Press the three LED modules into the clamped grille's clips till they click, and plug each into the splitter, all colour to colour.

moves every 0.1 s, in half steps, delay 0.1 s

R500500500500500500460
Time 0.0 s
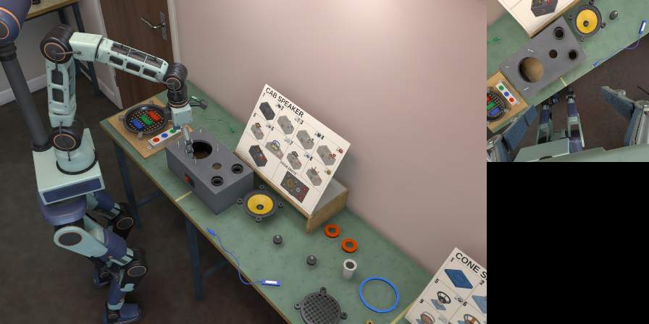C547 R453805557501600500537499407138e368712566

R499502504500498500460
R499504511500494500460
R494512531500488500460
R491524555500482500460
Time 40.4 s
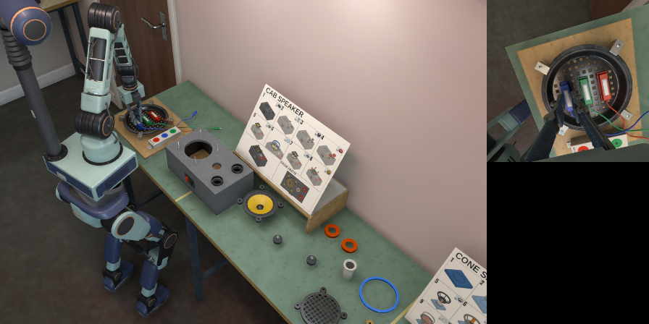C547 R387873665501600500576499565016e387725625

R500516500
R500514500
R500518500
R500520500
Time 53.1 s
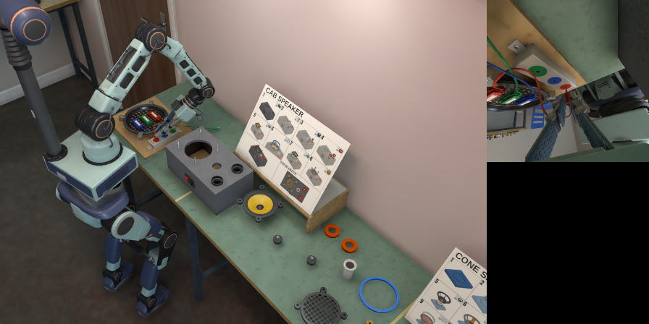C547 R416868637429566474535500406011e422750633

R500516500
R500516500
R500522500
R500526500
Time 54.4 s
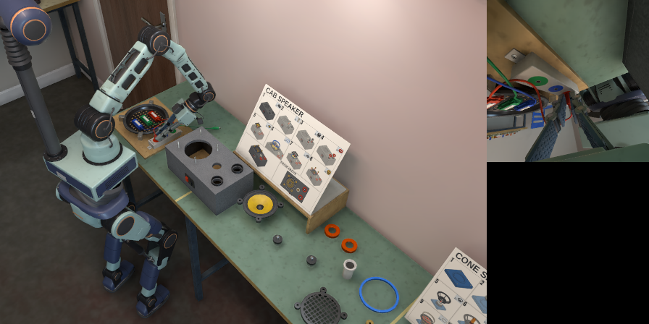C547 R416871637429565474535501406011e424752634

hold
hold
R502498499500500500519
hold
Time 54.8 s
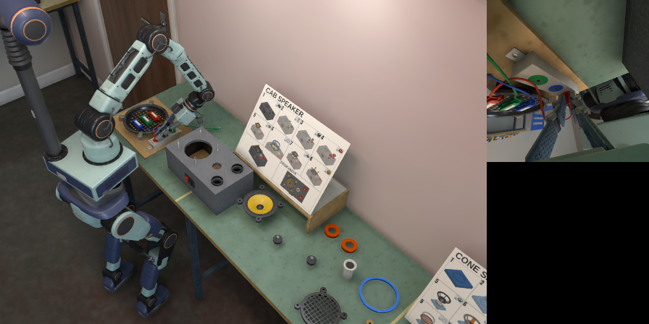C547 R416871637429566474535500406011e423751634

R502500499
R500502500
hold
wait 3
R513486509
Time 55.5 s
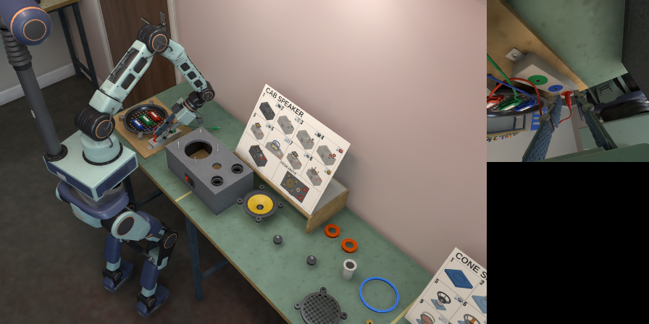C547 R416871637429566474535500406030e423751634

R525474516
R532476524508494491500
R530484531516488485500
R526490538521484479500
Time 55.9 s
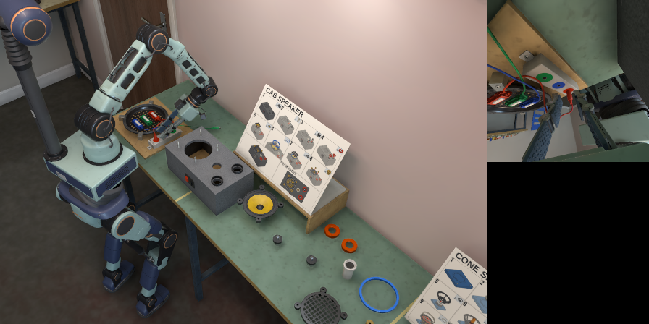C547 R421867640431568474536502407030e422750633

R524498541523484477500
R525500545524484474500
R525500545526482474500
R525498545526482474500
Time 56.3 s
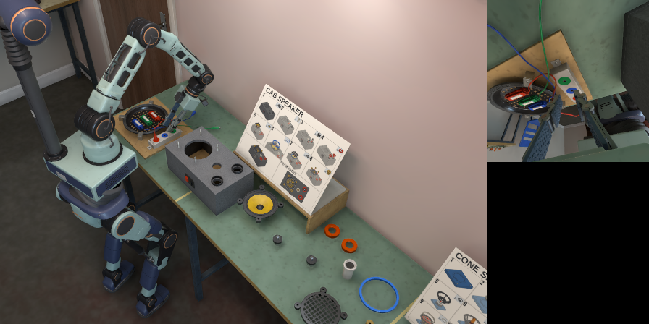C547 R426866649447582479548509413030e416742631

R523500545524484474500
R526500547524484474500
R526500547526482474500
R526498549526484474500
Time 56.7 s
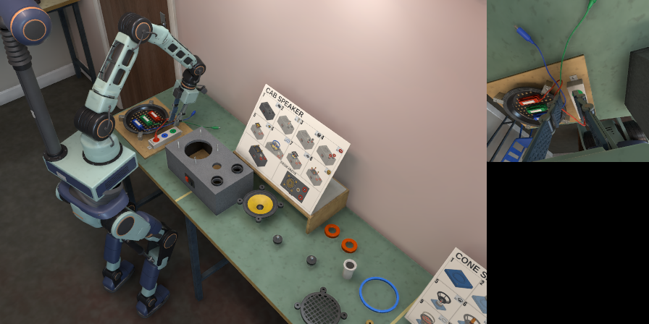C547 R432866658466594490562514423029e410736628

R526498547526484474497
R526500547524484476500
R526500549524484476500
R530500556524484476500
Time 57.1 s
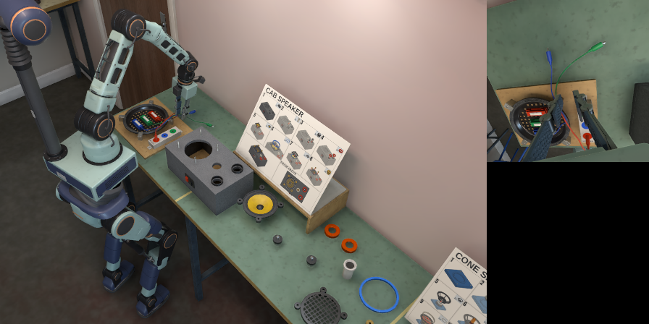C547 R437865669485599505574514434027e406731625

R532498560524482474500
R528502554526482474500
R521504546526484476500
R518504532526484476500
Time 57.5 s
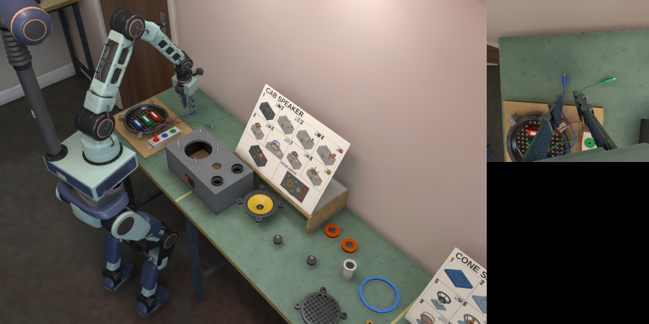C547 R444865682504597524585509449027e407730622

R513508523524482476500
R507510510521486479500
R502512506518490482500
R501518502511492488500
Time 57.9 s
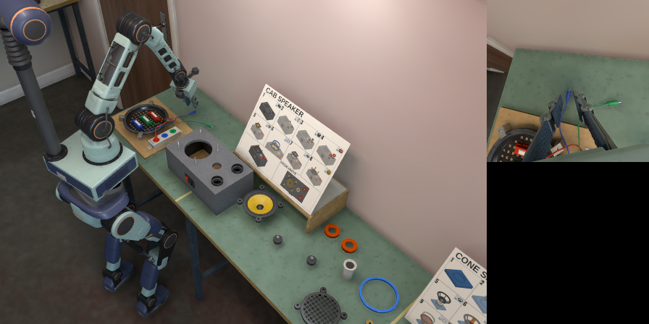C547 R447867687515591539591503459027e413730617

R501522502507494494500
R500520500
R500512500502500499500
R498506501
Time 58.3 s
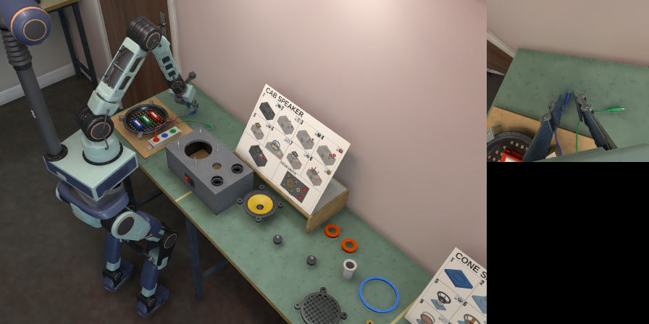C547 R447871687519587545593499463027e421734614

hold
hold
hold
R500500500500510500500
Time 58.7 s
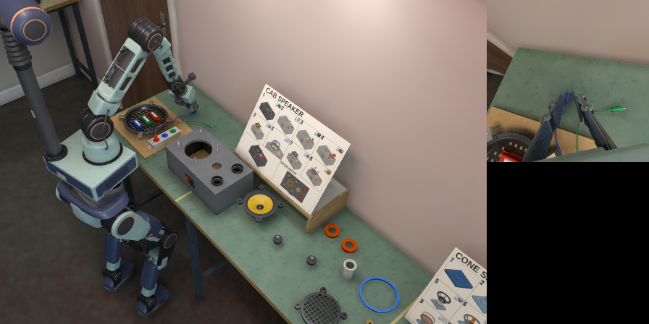C547 R447872687519587546593499463027e422734614

R500498500502522499500
R495494504501530498500
R493492504501536498500e445488539
R493492504503540497500
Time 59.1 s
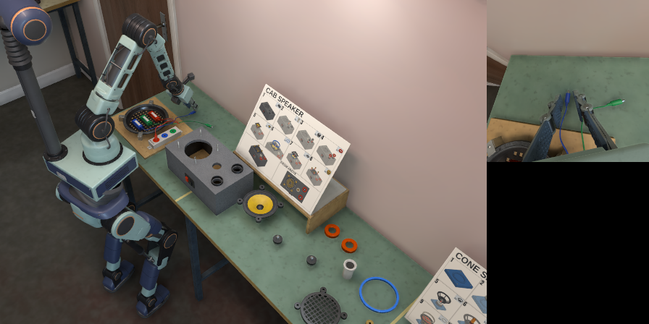C547 R446871687527586543585500447027e416733618

R496494501503540497500
R494496502501536498500
R495500504501530498500
R497504503501520498500
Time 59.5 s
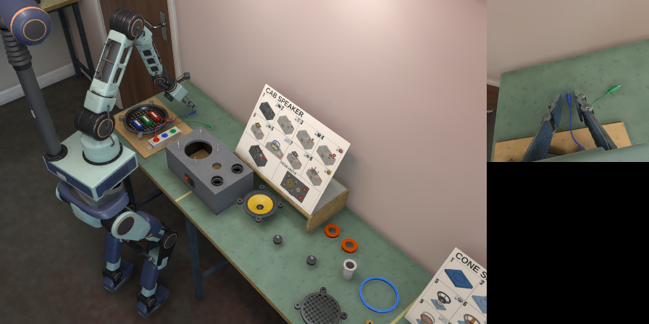C547 R445870688539585536567500426027e404732626

R498510501
R498510501
R500508500
hold
